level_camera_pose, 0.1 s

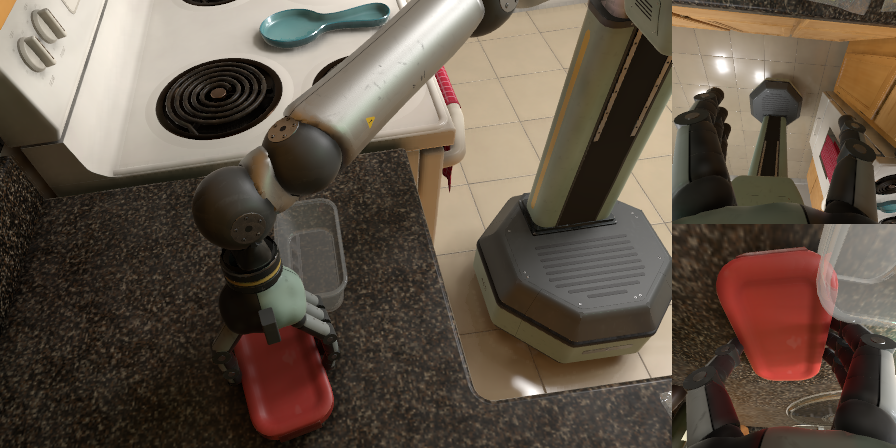R -119 586 261, 2 98 -20, 95 5 32, 92, tips 0 -57 145, 23 53 147, 0 53 147, -23 53 147. L 609 414 400, 0 100 0, -99 0 -11, 126, tips 0 76 145, 23 -74 147, 0 -74 147, -23 -74 147. Camera 615, -7 78 62, 100 9 0
R470646315502598480595505532092t500500500i500500500m500500500r500500500 L652603350500600500401500489126t500500500i500500500m500500500r500500500

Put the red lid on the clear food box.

R469645314500597478594507532077t500525499i500487500m500486500r500486500 L652604350500600500401500489126
